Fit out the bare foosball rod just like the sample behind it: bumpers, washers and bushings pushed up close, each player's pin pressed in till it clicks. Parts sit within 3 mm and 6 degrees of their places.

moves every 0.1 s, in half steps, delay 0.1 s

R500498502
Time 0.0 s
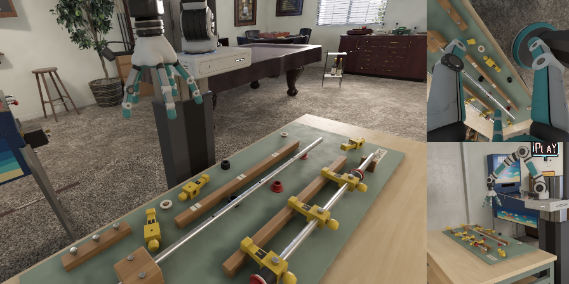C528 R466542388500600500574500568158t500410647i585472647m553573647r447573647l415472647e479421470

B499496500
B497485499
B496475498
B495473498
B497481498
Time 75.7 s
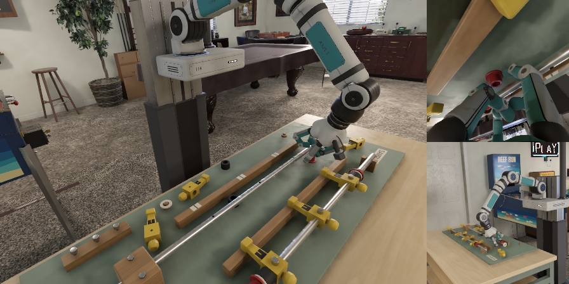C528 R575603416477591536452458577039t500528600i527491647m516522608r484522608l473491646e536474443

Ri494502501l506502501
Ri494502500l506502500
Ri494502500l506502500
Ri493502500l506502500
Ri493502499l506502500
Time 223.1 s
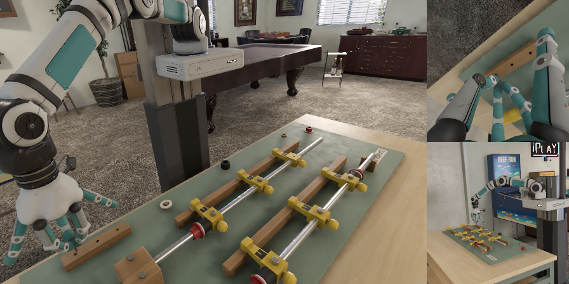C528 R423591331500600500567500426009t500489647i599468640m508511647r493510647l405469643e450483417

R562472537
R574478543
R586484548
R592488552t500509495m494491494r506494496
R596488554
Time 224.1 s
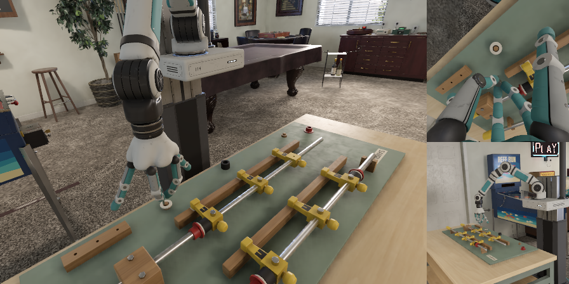C528 R468584355500600500567500426008t500489647i600468640m508511647r493510647l405470643e470451428

R594492552
R596494554
R596496554
R594496552
R594496552
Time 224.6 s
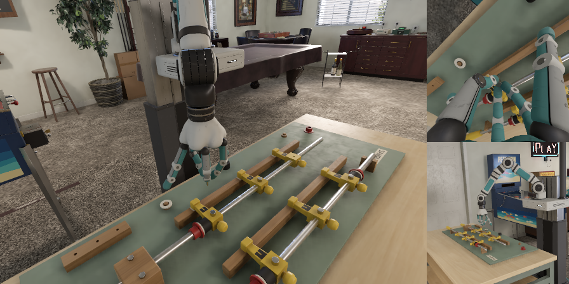C528 R493583369500600500567500426008t500489647i600468640m508511647r493510647l405470643e483443435

R594496552
R594498554
R594496554
R594496552
R594496552
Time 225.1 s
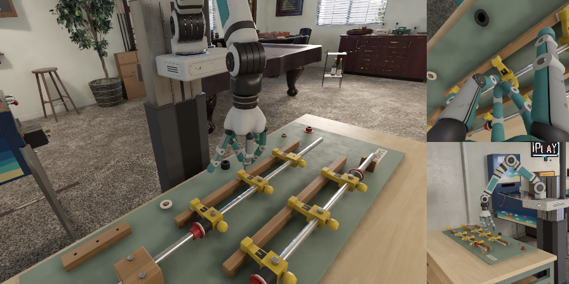C528 R519582383500600500567500426008t500489647i600468640m508511647r493510647l405470643e496439441

R592496552
R592496552
R590498552
R586500548
R574504541
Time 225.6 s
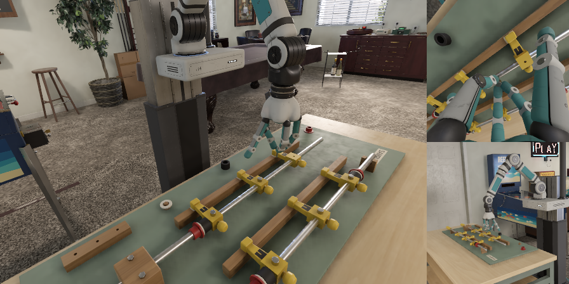C528 R544582397500600500567500426008t500489647i600468640m508511647r493510647l405470643e508438448

R560506535
R543508524
R527508515
R512508509
R502506504
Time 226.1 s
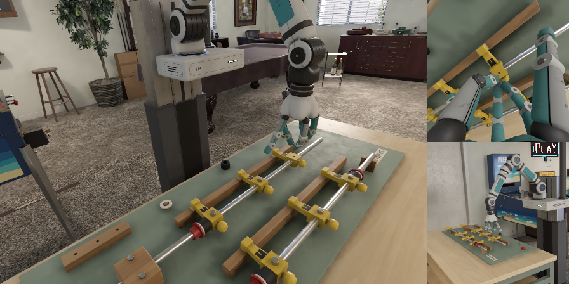C528 R557584404500600500567500426008t500489647i600468640m508511647r493510647l405470643e516441451

hold
R498500500
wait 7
R496500500
R494500498
hold
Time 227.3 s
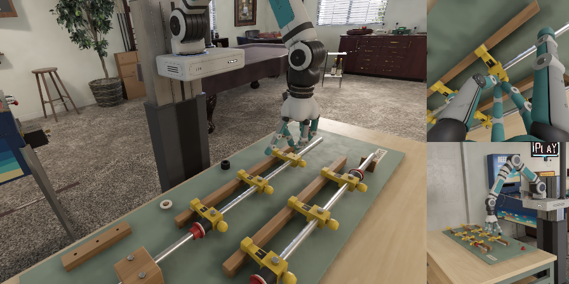C528 R557585404500600500567500426008t500489647i600468640m508511647r493510647l405470643e517441451

hold
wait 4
Rm493489493r508494495
hold
hold
R500502500502500500500
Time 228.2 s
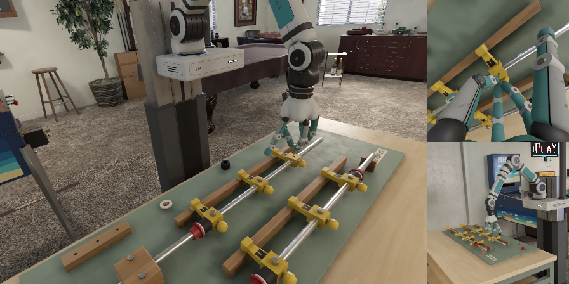C528 R557585404500600500567500426008t500489647i600468640m508510647r493510647l405470643e517441451

R500504500504500502500
R500506500504500502500
R500504500
R498502500
R498502500500500500500
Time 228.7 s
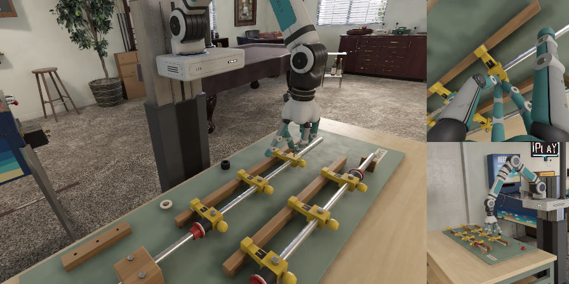C528 R557587404499600503567503426008t500489647i600468640m508510647r494510646l405470643e518443450

R498504500
R498504500
R498504500
R498504500
R498506500
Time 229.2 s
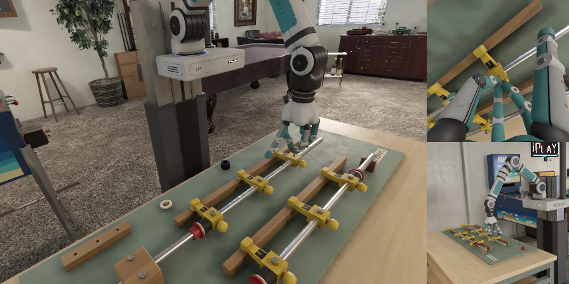C528 R557588404499600503567503426008t500489647i600468640m508510647r494510646l405470643e518444449

R498506500
R498506500
R498508502r506494496
R498508502
R498508502
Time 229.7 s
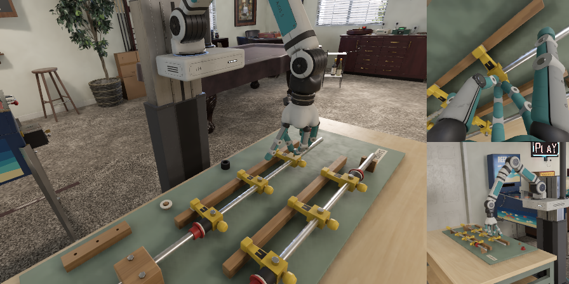C528 R557590404499600503567503426008t500489647i600468640m508510647r494510646l405470643e519445448

R498504500
hold
hold
Rt501509495m493492494r505495496l496498497
Rt500503498m497497498r502498499l498499499
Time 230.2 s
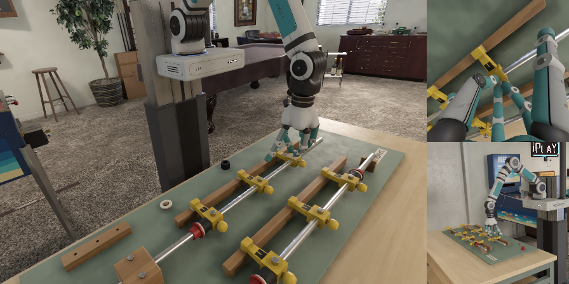C528 R557591404499600503567503426008t500489647i600468640m508510647r493510647l405470643e519446448

Rt500499500m501500500r500501500l499500500
R498498500498500498500m501500500
Rm501501500r500501500
R496500502498500500500t500499500r499501500
R498498502498500500500t500497499i502499498m501502499r498502499l496498497
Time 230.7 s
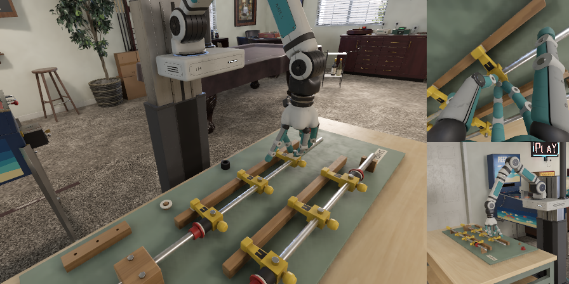C528 R557591404499600502567502426011t500487647i600468640m509512648r493511647l406470644e519445448

Rt500494499m502504499r497504499
R498496500498500498500t500496500m502503500r498503500
R496494502i507498495m500501500l491497494
R496488504i509497493l486496490
R496482504t500501500i509497493m499499500r500499500l489496492
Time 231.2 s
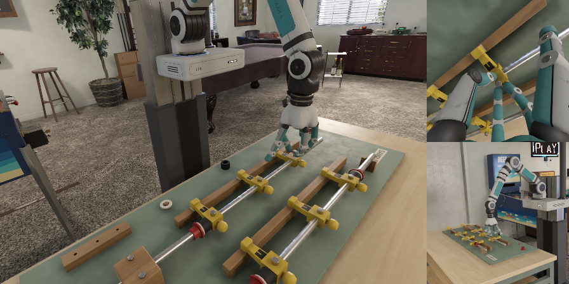C528 R557590404500600500567500426020t500482647i603467638m511515647r490514646l405469643e519445449

R496482504i505498495r500499500l488496490
R496484502
Ri503499497
Rl494498494
Rl496499496
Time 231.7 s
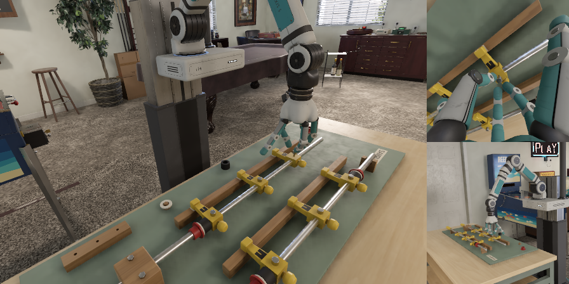C528 R557587404500600500567500426018t500483647i611464630m510514647r490514647l392465633e517442450

R498498502
Rt500502500m499498500r501499500
Rt500506500m497495500r503496500
R498500500
Rt500506500m496495500r503496500
Rt500506500m496495500r503496500
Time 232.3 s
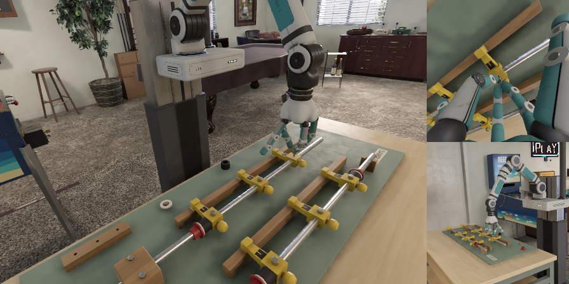C528 R557587404500600500567500426009t500488647i613463629m508510647r492511647l391465633e517442450

Rt500506500m496495500r503496500
Rt500505499m495494501r504495500
Rr505494501
Rt500509495i498501502m492491495r507493495l497499497
Rt500513492i494502505m490488492r509490491l502501501
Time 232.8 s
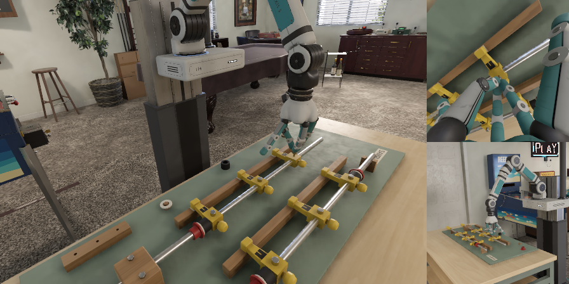C528 R557587404500600500567500426000t500494647i613463629m506506651r493506650l391465633e517442450

R498500502t500506497m494494496r505497495l507502505
Rt500504498i494502505m494495497r504498496l504501503
Ri494502505l499500499
R496500500i494502504m494495497l495498496
Ri495502503
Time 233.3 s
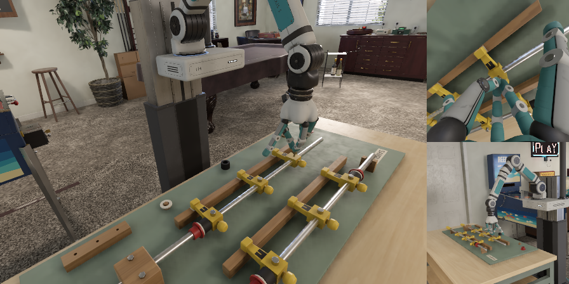C528 R557587405500600500567500426000t500495647i604466636m506505651r493507648l400467640e517442450

Rl494498496
Ri500500501
Rt500504498i501500500m495496497
R494500500
R490500500l501500500
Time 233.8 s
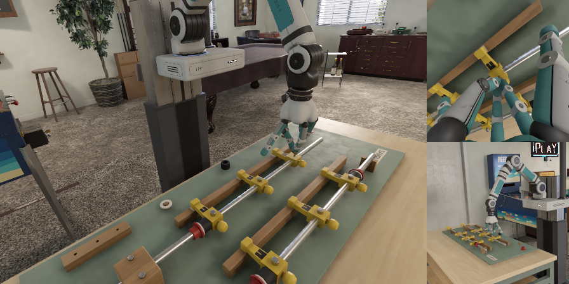C528 R557587404500600500567500426000t500495647i602467638m506505651r493507647l394466636e517442450

R488502497t500503498
R490504498l502501502
R492508500l503501502
R496512500m495497497
R496514500t500503497l501500500
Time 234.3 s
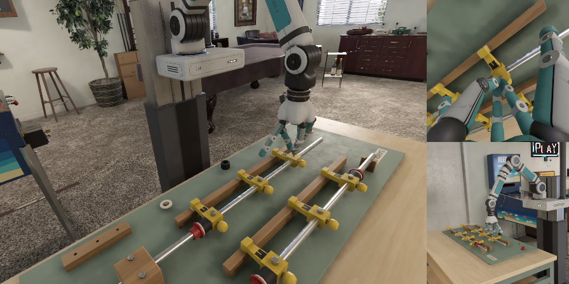C528 R555587404500600500567500426000t500494647i601467638m506504650r493506647l397466638e517442450

R496516500l501500500
R496518502m495499498
R496516502l500500501
R496516502t500503498
R496516502
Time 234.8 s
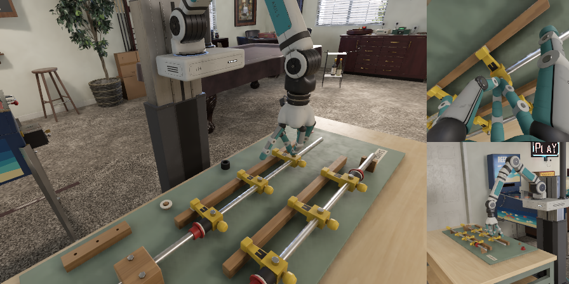C528 R555590404500600500567500426000t500494646i601467638m506504649r493506647l397466638e518444449

R494520502l498500498
R494522502t500503498m496500499l496499497
R492522502m496501499r504498498
Rt500503498
R492522504m496502500
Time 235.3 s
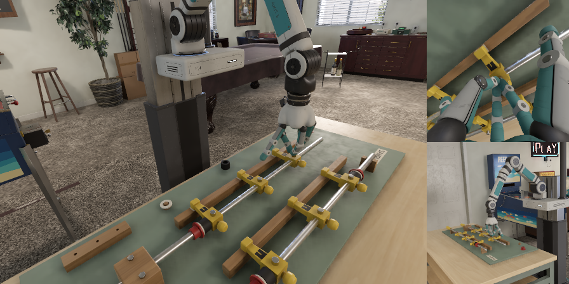C528 R556590404501600500567499426000t500493646i601467638m506502648r493505647l395466636e518444448

Rt500503498m496503500
Rt500502498m497503500
R492518504
R492510504
R492498504m497503500
R492486502500500502500m497503500
R494466502
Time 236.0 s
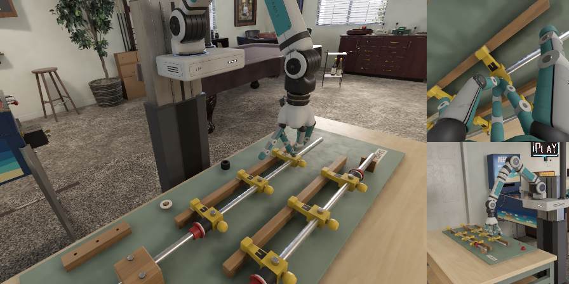C528 R555590404500600500567500426000t500493645i601467638m506505649r493505647l394465635e518444449

R496448502
R498442500m496500499
R498448500
R498462500t500502499
R498476500
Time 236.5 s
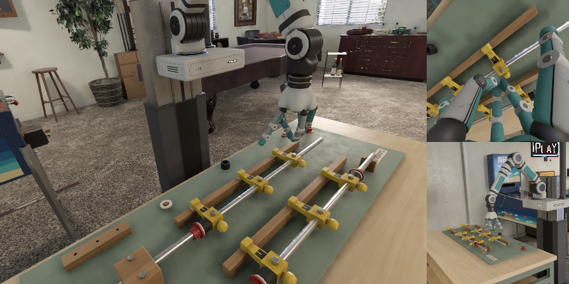C528 R555577404500600500567500426000t500493645i601467638m506506649r493505647l394465635e513437454

R498488500
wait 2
Rt500501499m497501500r503499499
Rt500504498i491503506m499503501r503500500l510504508
Rt500513495i469512515m501507502r500505504l534514519
Rt500524488i447521518m504511504r495512507l557524521
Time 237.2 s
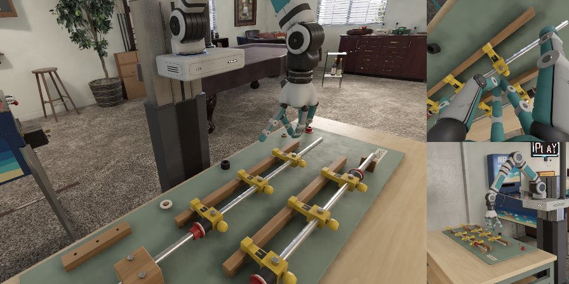C528 R555575404500600500567500426001t500494644i600468639m506507650r493506647l395466636e512435455

Rt500522489i439524512m505512504r497510505l566527513
Rt500517490m506510504l544519505
Rt500509495m505507503r498506502
Ri489504499l506503499
Rt500500501i490502496m500498497r499501498l509502496
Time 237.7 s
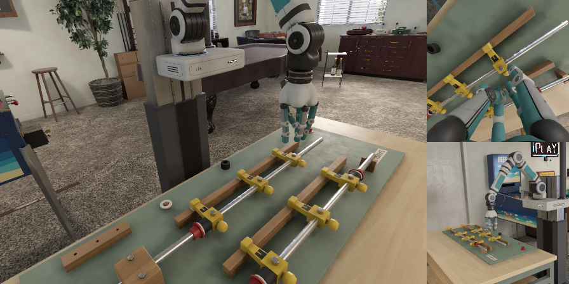C528 R555575404500600500567500426029t500521631i535493657m513522655r490518654l469497657e512435455

Rt500493506i488501485m498495485r500497486l509499485
Rt500487510i491499467m499497467r498498467l505496466
Rt500482512i502496459m504504459r496502460l498494458
Rt500485510i508495468m505507468r496506470l491494471
Rt500489507m502506482r498506482
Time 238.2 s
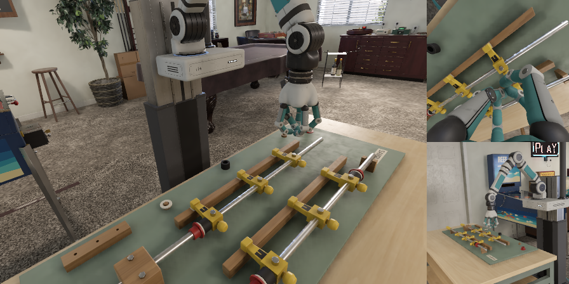C528 R555575404500600500567500426023t500516636i517495626m514517627r486515627l483496625e512435455

Rt500493504r498504494
Ri502499498m501501498r499502497l497498497
Rt500505495i494502502l507502502
Rt500519482r499501499l507502502
Rt500518481i494502502
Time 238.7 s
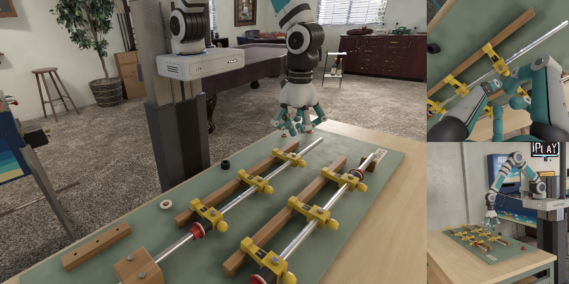C528 R555575404500600500567500426021t500502644i524492609m516522609r485521608l476492611e512435455

Rt500514482i493502502l507502502
Rt500508484i493502502l507502501
Rt500507483i493503501l507502501
Rt500505483i493503501l507502501
Rt500503485i494502502l505501502
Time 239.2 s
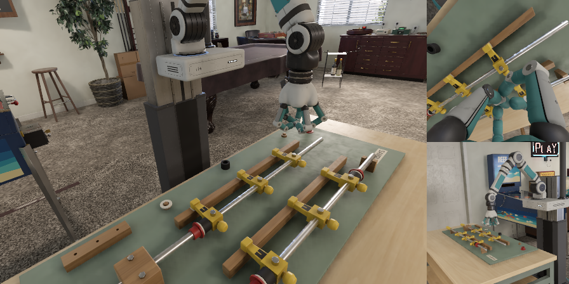C528 R555575404500600500567500426037t500525615i514495613m516522609r484522608l487496615e512435455

Ri496501503l503501503
Ri497500503l501500504
Ri499500504l500500505
Ri500500505l499500505
Ri501500505l499500505
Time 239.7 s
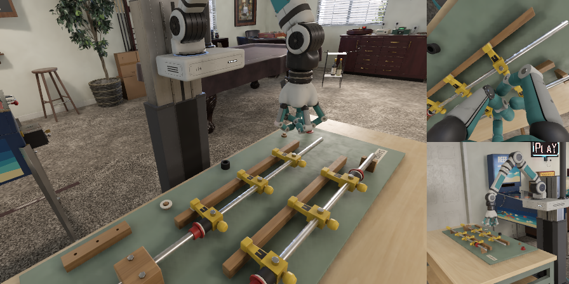C528 R555575404500600500567500426039t500528600i509497619m516522609r484522608l490497622e512435455

Ri501500504l499500504
R494498502500498498500i502499504l498499504
R490500502500494496500i502499504l498499504
R482502501500488492500i502499504l498499504
R476506503499482488500i502499504l498499504
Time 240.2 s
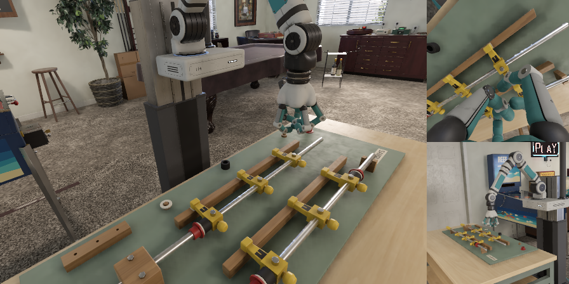C528 R554576404502600500570499428039t500528600i512496626m516522609r484522608l488496628e512435455

R468508505499478484500i502499504l498499504
R462508504499474480500i502499504l498499504
R460510504499470478500i502500504l498499504
R458510504499468478500i502500504l497500504
R458512504499468478500i502499504l497500504
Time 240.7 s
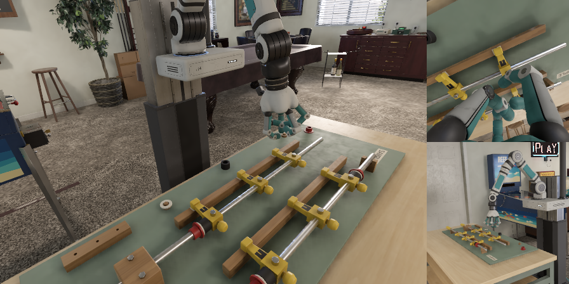C528 R545578405518598502583485446039t500528600i515495632m516522609r484522608l484494635e505433454

R458512504499468478500i503499504l497499504
R458512504499468480500i503499504l497499504
R458510504497468478500i503499504l497499504
R458512504499468478500i503499504l497499503
R458512504499468478500i503499504l497499503
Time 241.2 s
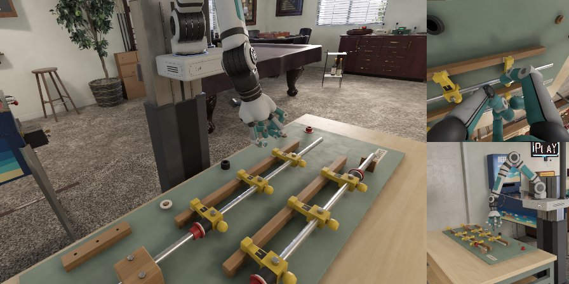C528 R535582406536593509590467471039t500528600i519494639m516522609r484522608l479493641e496434448

R460512504499468478500i503499503l496499503
R458512506499468478500i504499503l497499503
R458512504499468480500i504499503l497499503
R460512504499468480500i504499503l497499503
R460512504499468478500i503499503
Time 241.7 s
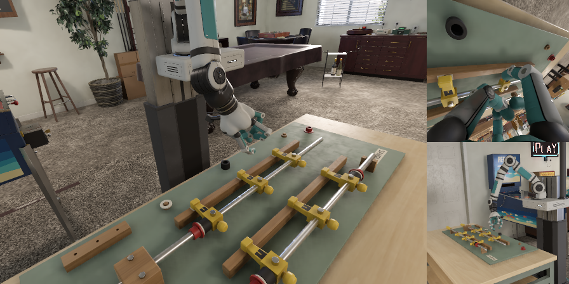C528 R525585407550584521586450498039t500528600i524492644m516522609r484522608l474492645e487440439

R460512504499470478500i502499502
R460514504499470478500
R460516504499468480500
R460518504499468480500t500500499
R462518504499470478500
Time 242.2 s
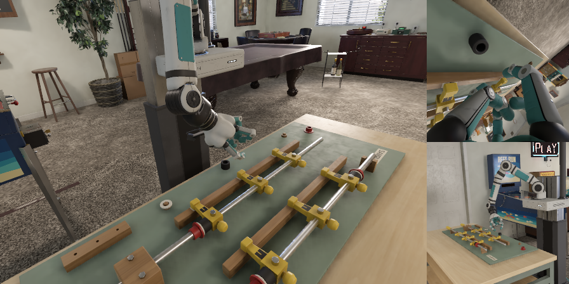C528 R514589408557574536572434522039t500528600i527491646m516522609r484522608l473491647e478449429

R462520506499470478500
R464520506499472482500t500500501
R470518505499476484500t500500501
R476514503499480486500
R484510503498486490500
